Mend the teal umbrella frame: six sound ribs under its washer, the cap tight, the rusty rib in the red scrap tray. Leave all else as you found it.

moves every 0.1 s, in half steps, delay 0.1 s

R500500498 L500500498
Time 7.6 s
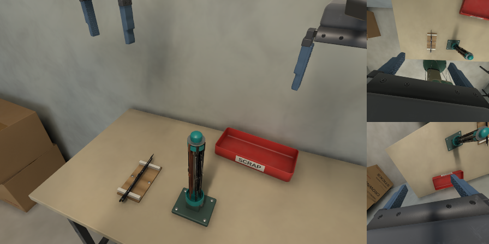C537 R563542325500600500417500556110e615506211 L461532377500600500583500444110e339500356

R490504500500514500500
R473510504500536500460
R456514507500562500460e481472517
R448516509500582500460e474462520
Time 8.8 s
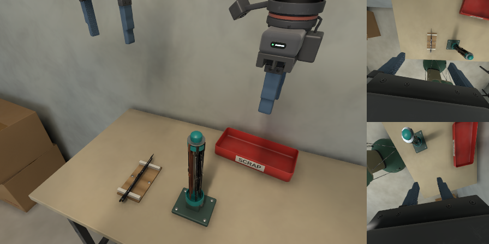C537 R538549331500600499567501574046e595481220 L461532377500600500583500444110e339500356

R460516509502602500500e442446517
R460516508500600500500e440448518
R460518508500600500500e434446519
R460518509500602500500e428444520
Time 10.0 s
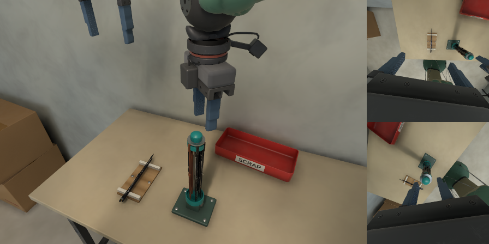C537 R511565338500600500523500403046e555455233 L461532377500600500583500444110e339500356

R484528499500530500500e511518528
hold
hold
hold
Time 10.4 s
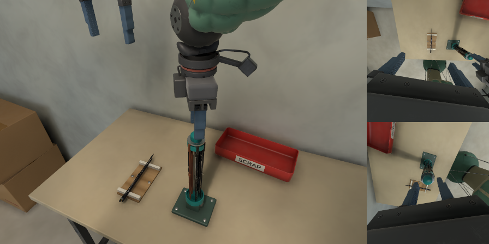C537 R509569339500600500510500400046e556457236 L461532377500600500583500444110e339500356

R500500498
hold
hold
R499500496
hold
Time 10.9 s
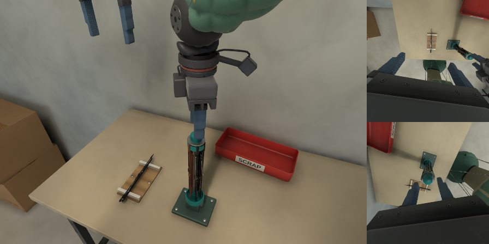C537 R509569339500600500510500401046e556457236 L461532377500600500583500444110e339500356

hold
R501502496
R501514496e522518514
R498526498e539532523
R500532498
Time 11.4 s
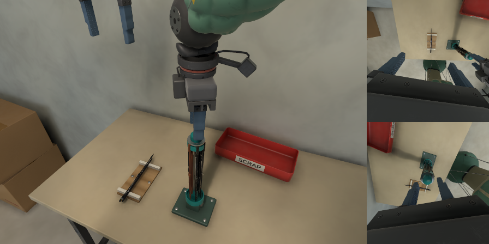C537 R509571339500600500510500401046e560460238 L461532377500600500583500444110e339500356

R500526498
R498514498
hold
hold
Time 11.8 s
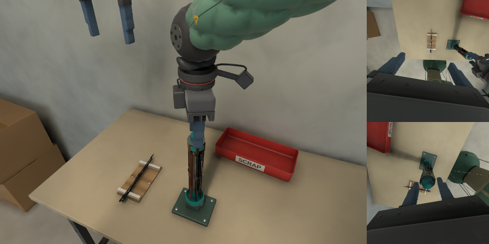C537 R509575339500600500510500401046e561461240 L461532377500600500583500444110e339500356

R503500496500500500460
R501500496500500500460
R500500498500500500460
R501500496500500500474
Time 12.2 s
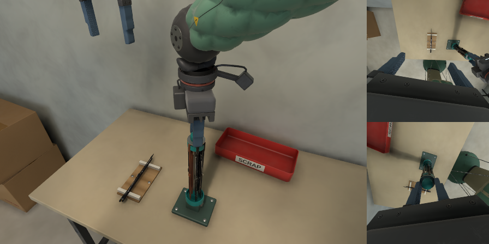C537 R509575339500600500510500401026e561461240 L461532377500600500583500444110e339500356

hold
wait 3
R501500496500456500500
R501500496500410500500
R501498496500392502500
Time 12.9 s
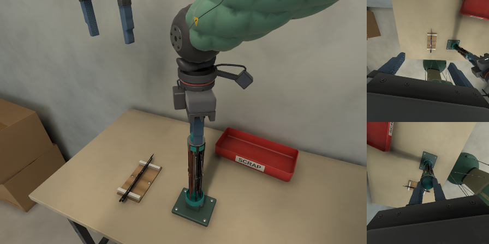C537 R509575339501600500530500405025e567466241 L461532377500600500583500444110e339500356

R501498496500388502500e574568517
R499498496500390502500
R499498496500388502500
R499498496500390502500e556564519
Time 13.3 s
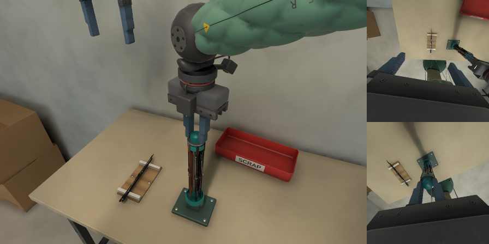C537 R509575339500600500585499448025e578476243 L461532377500600500583500444110e339500356

R498498498500392502500
R498498498500392502500e544560517
R498498498500392502500
R499498496500388502500e538562516
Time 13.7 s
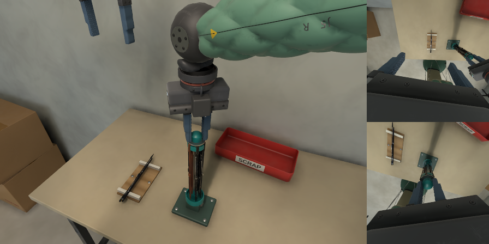C537 R509575339501600500594499535025e591492248 L461532377500600500583500444110e339500356

R499498496500390502500
R499498496500390502500e532558517
R499498496500392502500
R497498495500390502500e523554518
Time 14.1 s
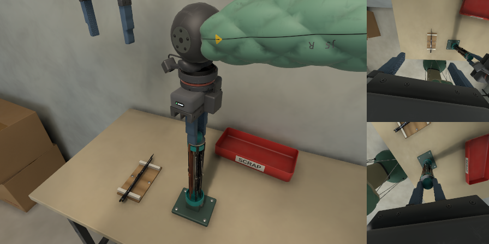C537 R509575339501600500540499592025e597503251 L461532377500600500583500444110e339500356

R497498495498392502500
R497498495498390502500e519552517
R497498495500388502500
R497498495500390500500e515548517
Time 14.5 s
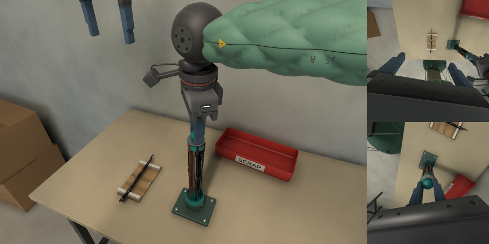C537 R509575339500600500471500596025e600511253 L461532377500600500583500444110e339500356

R499498496500390500500
R497498495500388502500e512546514
R499498494498390502500
R499498494498390500500e508542515
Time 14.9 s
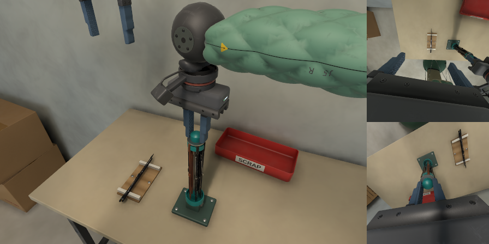C537 R509575339500600500407500537025e604522256 L461532377500600500583500444110e339500356

R499498494500388500500
R499498494500390500500e506538513
R499498494500398500500
R499498494498436500500
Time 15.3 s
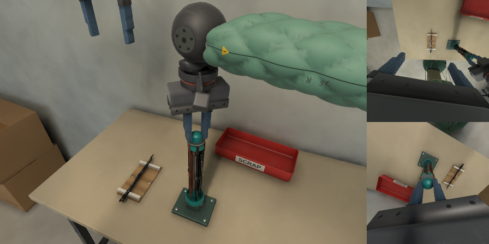C537 R509575339500600500406500467025e605529258 L461532377500600500583500444110e339500356

R499498494498474500500
hold
hold
R501500496500500500500
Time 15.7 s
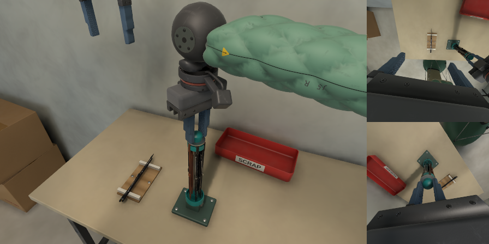C537 R509575339500600500419500441025e605532259 L461532377500600500583500444110e339500356

hold
hold
hold
R500500498500500500500
hold
hold
hold
R500500498500500500500
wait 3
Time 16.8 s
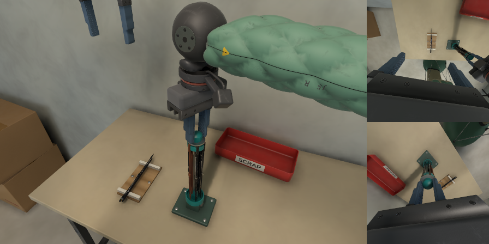C537 R509575339499600500420499440025e605532259 L461532377500600500583500444110e339500356

hold
R501500496500542500510
R501498496500580500500
R499498494500600500500e493466491
R499498496500606498500
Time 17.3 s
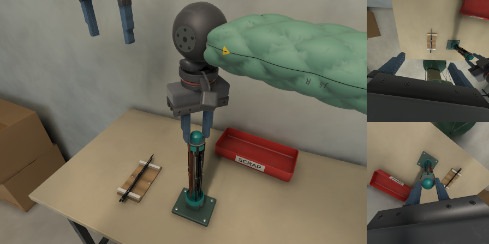C537 R509575339499600500404499473035e605531259 L461532377500600500583500444110e339500356

R499500496500606500500e489460490
R500502498500606500500
R502500498500608500500e490460488
R501498496500608500500
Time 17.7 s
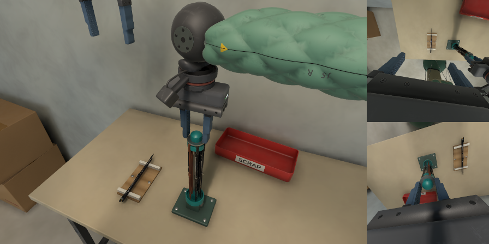C537 R509575339500600500418500557035e603519256 L461532377500600500583500444110e339500356

R501498496500608500500e488458488
R500500498500608500500
R500500498502608500500e486458487
R501500496502606500500
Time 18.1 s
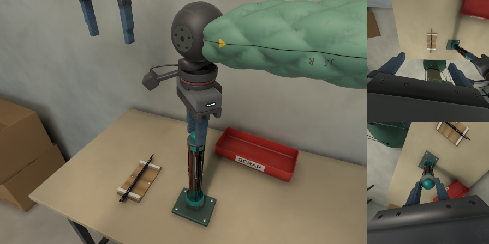C537 R509575339500600500483500599035e600510253 L461532377500600500583500444110e339500356

R501498496500608500500e482456489
R500500498500606500500
R500498498500608500500e476452488
R501500496500606500500
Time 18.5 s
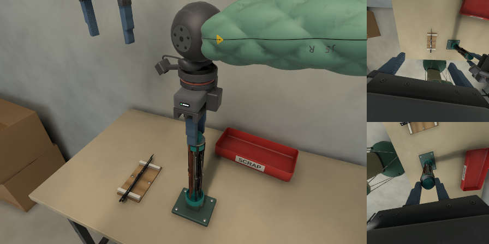C537 R509575339500600500550500587035e597503251 L461532377500600500583500444110e339500356

R501498496502606500500e472450487
R498500498502608500500
R500500498500608500500e463448490
R500500498500608500500
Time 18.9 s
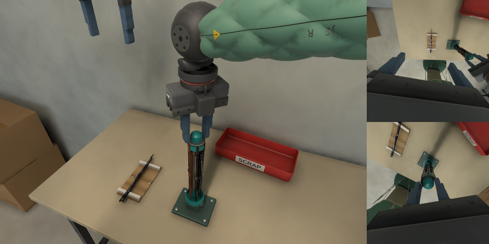C537 R509575339500600500599500517035e589489247 L461532377500600500583500444110e339500356

R501498496500608500500e455444488
R501498496500610500500
R501500496500606500500
R500500498500608500500e443444490
